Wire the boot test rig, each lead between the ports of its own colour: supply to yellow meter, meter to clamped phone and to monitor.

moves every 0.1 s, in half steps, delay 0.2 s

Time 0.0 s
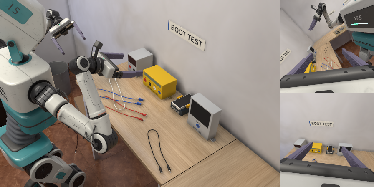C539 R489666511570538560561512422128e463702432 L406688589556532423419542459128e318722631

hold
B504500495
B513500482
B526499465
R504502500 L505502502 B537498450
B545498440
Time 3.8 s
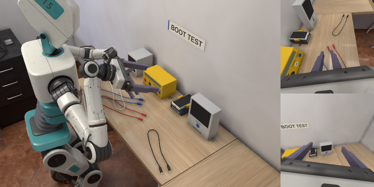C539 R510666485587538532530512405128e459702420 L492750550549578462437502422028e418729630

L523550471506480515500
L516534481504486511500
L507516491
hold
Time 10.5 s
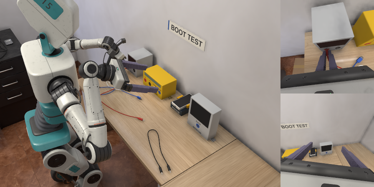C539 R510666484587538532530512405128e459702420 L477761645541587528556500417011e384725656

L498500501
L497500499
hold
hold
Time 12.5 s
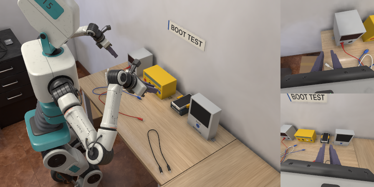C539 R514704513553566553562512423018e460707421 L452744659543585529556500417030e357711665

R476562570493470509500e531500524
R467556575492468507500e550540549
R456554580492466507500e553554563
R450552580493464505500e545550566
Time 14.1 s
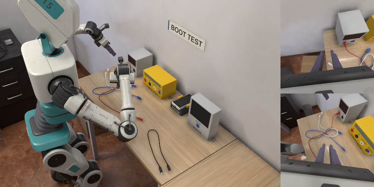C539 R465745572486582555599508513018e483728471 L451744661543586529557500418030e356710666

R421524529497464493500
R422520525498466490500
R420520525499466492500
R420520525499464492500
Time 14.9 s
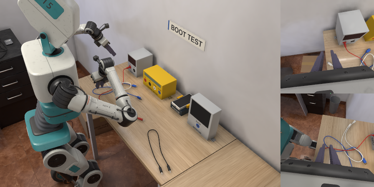C539 R432756585471587539579499561018e481731498 L451744661543586529557500418030e356710666

R481528512498490501500
R491516506
R498504501500498500500
hold
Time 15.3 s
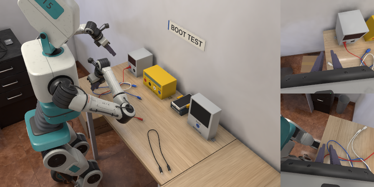C539 R426762588468588534573500568018e478733503 L451744661543586529557500418030e356710666

hold
hold
R496512506
R491526510500498500500
R486538514500496500500
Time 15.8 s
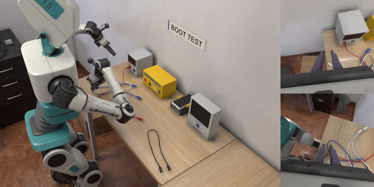C539 R426762588468588534573500569018e478733503 L451744661543586529557500418030e356710666

R488542518500496500500
R488534513500496500500e485518506
R492520507
hold
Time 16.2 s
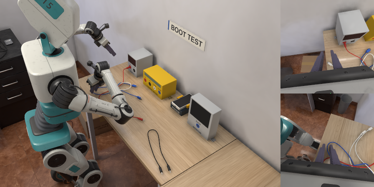C539 R424770591467588533571500571018e475736504 L451744661543586529557500418030e356710666

R499504503500500500482
hold
hold
hold
hold
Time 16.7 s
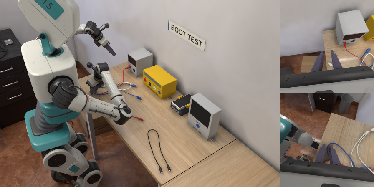C539 R423771591467588533570500571018e475736505 L451744660543585529557500418030e356710666

hold
R501502502
R503492503
R506476504500502500500
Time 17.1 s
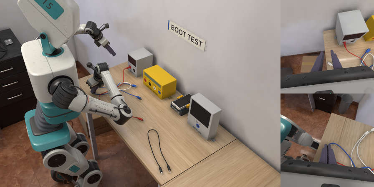C539 R423771591467588533570500571002e475737505 L451744660543585529557500418030e356710666

R510450504500506500500
R517432504497508499500
R523422504496510500500
R526418505496512500500
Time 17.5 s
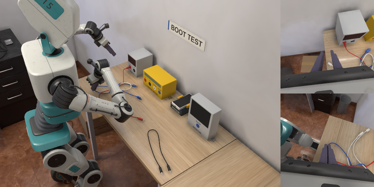C539 R425762592468589533573500569002e477732508 L451744661543586529557500418030e356710666

R526418507496512500500
R527418509497512499500e511454532
R526416511497512497500e517440528
R526418511499514496500e523422521
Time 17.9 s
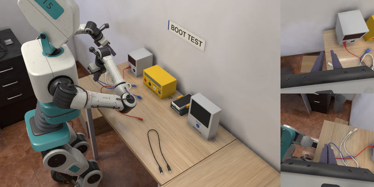C539 R431744594471590534579502562002e480722514 L451744661543585529557500418030e356710666

R526418511500514496500e521422515
R526418511501512497500e519416510
R525416514499512498500e514416509
R525416514500512496500e508414510
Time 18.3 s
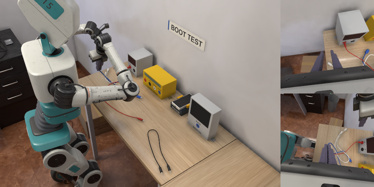C539 R437726596477591535584500554002e485705518 L451744661543585529557500418030e356710666

R525418514500512496500e506414504
R527418513500512496500e502418499
R527416513500514496500e497412497
R526416511502516495500e492418497
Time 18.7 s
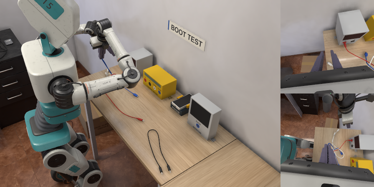C539 R442708599483591537589498546002e486686519 L451744661543585529557500418030e356710666

R525416509502520493500e485422500 L498500501
R525416509502520493500e480412493
R523416510503520492500
R523416510503522492500
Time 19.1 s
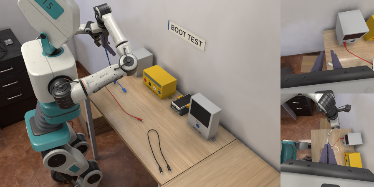C539 R448689601492592539594493533002e483667518 L451744661543586529557500418030e355710666

R523418510502522493500e462422498
R523420510502520493500e459422495
R518436508503516492500
R512458504502510495500
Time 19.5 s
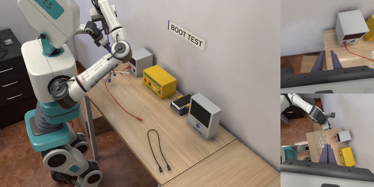C539 R453671603504591541598488518002e475651518 L451744661543586529557500418030e355710666

R508478503
hold
R500500500
hold
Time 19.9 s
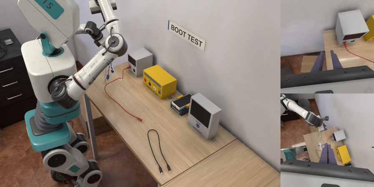C539 R455665604507591541598486514002e472647518 L451744661543586529557500418030e355710666

hold
hold
hold
hold
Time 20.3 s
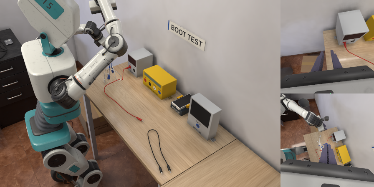C539 R455665604507591541598486514002e472647518 L451744661543586529557500418030e355710666

L498502501
hold
L500500500
hold
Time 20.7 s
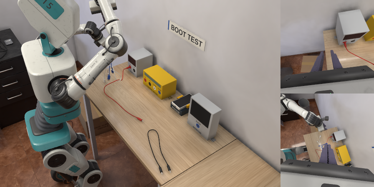C539 R455665604507591541598486514002e472647518 L451744661543586529557500418030e355710666

R500500500500502500500
R500500500501508502500
R500500500501514504500
R500500500503522507500
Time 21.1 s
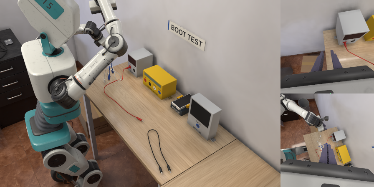C539 R455665604508591541598486511002e472647518 L451744661543586529557500418030e355710666

R500502500503530512500
R498502501503534514500
R499502503503536514500
R500502500503536514500
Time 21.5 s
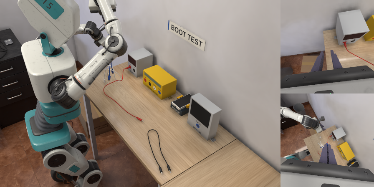C539 R454666604509591541599494490002e472646518 L451744661543586529557500418030e355710666

R500502500503534514500
R500502500503534514500
R500502500503536514500
R498502501503536512500
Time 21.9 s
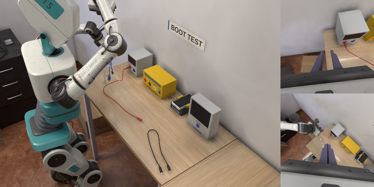C539 R454666604511591541593505464002e471645518 L451744661543586529557500418030e355710666

R498502501503534512500
R498502501505534513500
R501502502505536513500
R501500502505536513500
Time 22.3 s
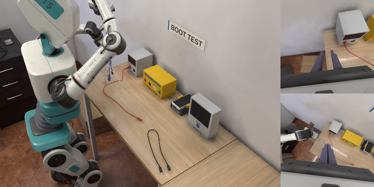C539 R454667604513591540580515441002e470644518 L451744661543586529557500418030e355710666

R498500501505536513500
R498502501504534511500
R500502500504534511500
R499502503505536513500
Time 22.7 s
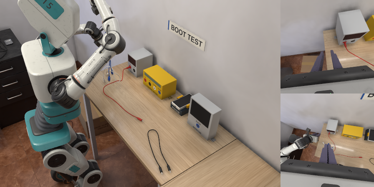C539 R454667604515590540559524423002e470643518 L451744661543586529557500418030e355710666

R498502501505536513500
R498502501505534513500
R500502500504532511500
R500502500504526509500
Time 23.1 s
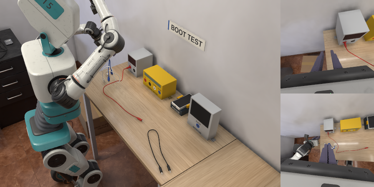C539 R454667605517590539534532411002e469642518 L451744661543586529557500418030e355710666

R500502500502518506500
R500500500
hold
R500500500500500500500
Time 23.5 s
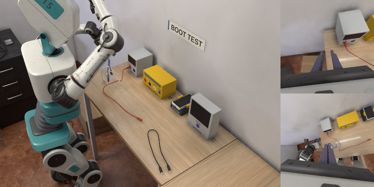C539 R454668605518591538520535408002e468641518 L451744661543586529557500418030e355710666

hold
hold
L499502492501506502512
L498506484499514503500
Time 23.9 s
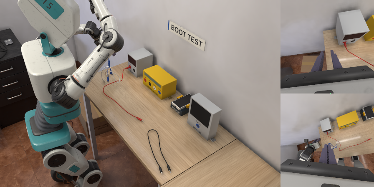C539 R454668605518591538520535408002e468641518 L451744661543586529557500418030e355710666

L496510474496524506500
L495512465496534510500
L493514462497538510500
L493514460497538508500
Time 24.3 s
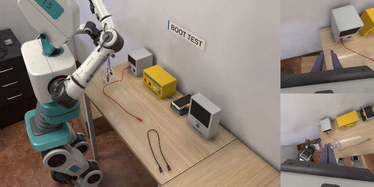C539 R454668605518591538520535408002e468641518 L450746655543588520541501409042e354709666

L490512459494538507500
L492508458496538506500
L492506458495538504500
L490506459494538502500
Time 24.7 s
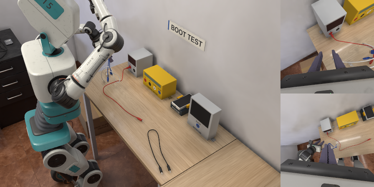C539 R454668605518591538520535408002e468641518 L448748647542590506514500401042e351708666

L491504461496538500500
L490502459496538500500
L491500461495538498500
L489500461495538498500
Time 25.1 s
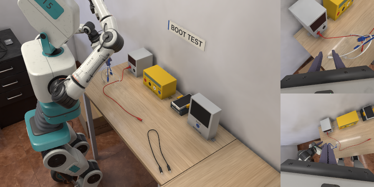C539 R454668605518591538520535408002e468641518 L446749637541591491485497401042e349707665

L489496461494538496500
L489494461495538493500
L489494461494538491500
L487492462494536490500
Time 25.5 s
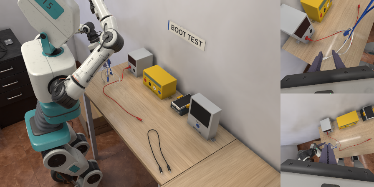C539 R454668605518591538520535408002e468641518 L444749629539589476457494410042e347706665

L489488466493536488500
L488488464493536488500
L489486466494536485500
L487486468494534485500
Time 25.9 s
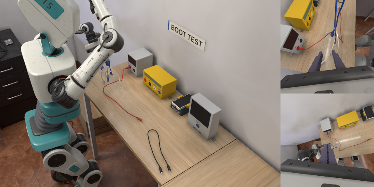C539 R454668605518591538520535408002e468641518 L441746621538584461434495425042e344705665

L490488474496526489500
L493492483497516493500
L496496491499508496500
L499500496499504498500
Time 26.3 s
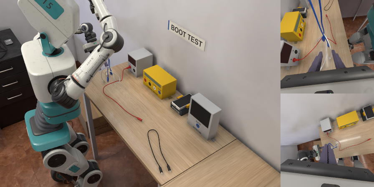C539 R454668605518591538520535408002e468641518 L439744616537579451420500440042e342704665

hold
hold
hold
L502508495
L506518489
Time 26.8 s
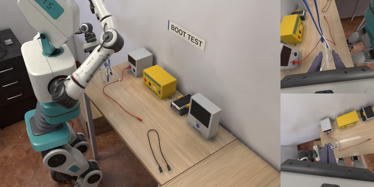C539 R454668605518591538520535408002e468641518 L439744615537579450419500441042e342704665

L509524484
L510526481
L508524482
L507520484
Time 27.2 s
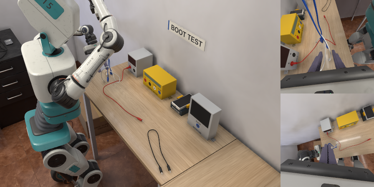C539 R454668605518591538520535408002e468641518 L440748612536579450419500441042e344708664

hold
L501504497
hold
L500500500500500500460
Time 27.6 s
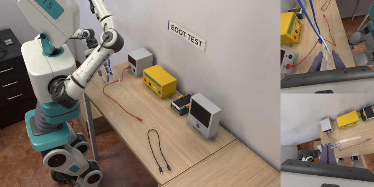C539 R454668605518591538520535408002e468641518 L442751610537579450419500441042e346710664

L500500500500500500460
L500500500500500500460
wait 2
L500498500500500500490
L500498500500500500495
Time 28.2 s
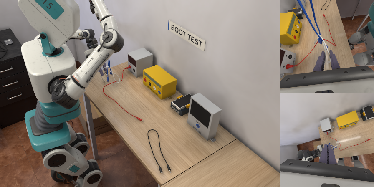C539 R454668605518591538520535408002e468641518 L442751610537579450419500441004e346710664

L500500500
hold
hold
hold
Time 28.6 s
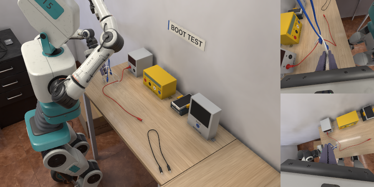C539 R454668605518591538520535408002e468641518 L442751610537579450419500441003e346710664

hold
R506498493
R518496480499500498500
R535494463499498496500
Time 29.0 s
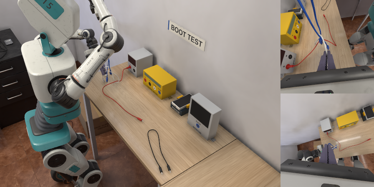C539 R454668604519591538520535408002e468641517 L442751610537579450419500441003e346710664

R551490443498498494500
R561488431497498493500e530498434
R566488427496496491500e524492424
R566488427496496491500
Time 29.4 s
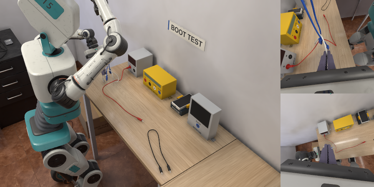C539 R464666593522590538522533408002e474641507 L442751610537579450419500441003e346710664

R564486427496498491500e515496425
R564488427496498491500e508494424
R563488426496498491500
R566492427496498489500
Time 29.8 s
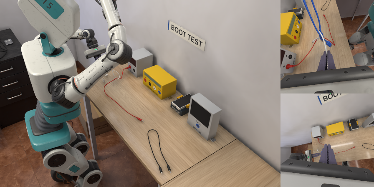C539 R478663577527589536527529408002e478641490 L442751610537579450419500441003e346710664

R568500428493498488500
R567506426491498488500e499506434
R566510427491500488500e495506433
R566512427490500487500e500516440
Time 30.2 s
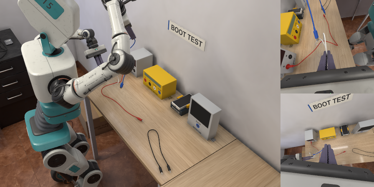C539 R493663561534588533531523408002e479643476 L442751610537579450419500441003e346710664

R568514428490498487500
R566514427489498487500
R566514427489500487500
R557510439491500488500
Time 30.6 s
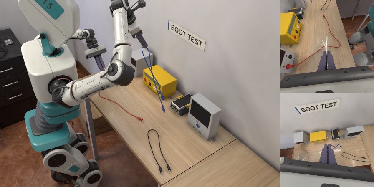C539 R507666545542587528534513407002e480648463 L442751610537579450419500441003e346710664

R542508455494500491500
R524506473496500495500
R509502490
hold
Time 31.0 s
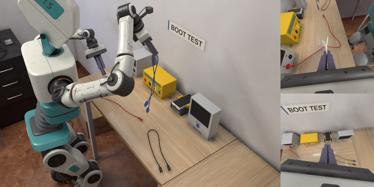C539 R517668535547585524535507406002e480652457 L442751610537579450419500441003e346710664

hold
hold
hold
hold
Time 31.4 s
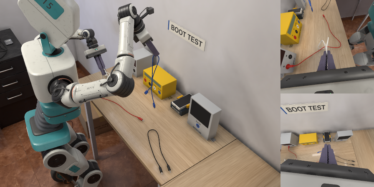C539 R517668534547585523535506406002e480652457 L442751610537579450419500441003e346710664

hold
hold
hold
hold
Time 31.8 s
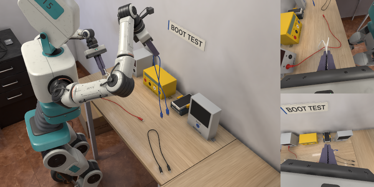C539 R517668535547585523535506406002e480652457 L442751610537579450419500441003e346710664

hold
hold
hold
hold
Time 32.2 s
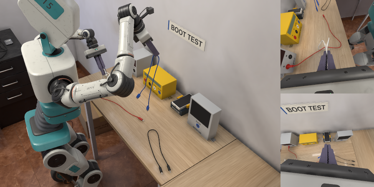C539 R517668535547585523535506406002e480652457 L442751610537579450419500441003e346710664

hold
hold
hold
hold
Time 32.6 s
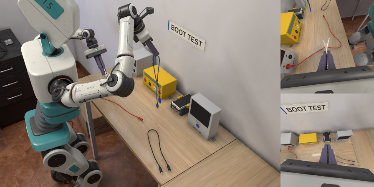C539 R517668535547585523535506406002e480652457 L442751610537579450419500441003e346710664

hold
hold
hold
hold
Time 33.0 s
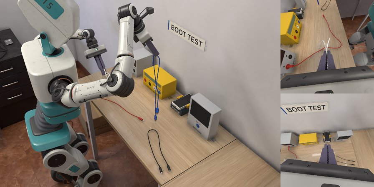C539 R517668535547585523535506406002e480652457 L442751610537579450419500441003e346710664

hold
hold
hold
hold
